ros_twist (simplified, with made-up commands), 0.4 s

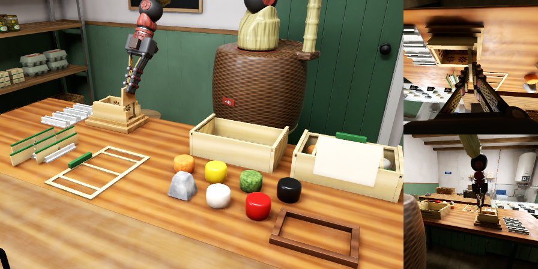R 538 -168 142, 46 7 -88, -32 94 -10, 7. Base. Camera 1177 797 472, -66 -63 -41, -69 72 0

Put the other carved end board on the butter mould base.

twist: {linear: {x: 0.013, y: -0.015, z: -0.018}, angular: {x: 0.15, y: 0.14, z: -0.02}}
gripper: {position: 0.000}
cmd_vel: {linear: {x: 0.000, y: 0.000}, angular: {z: 0.000}}
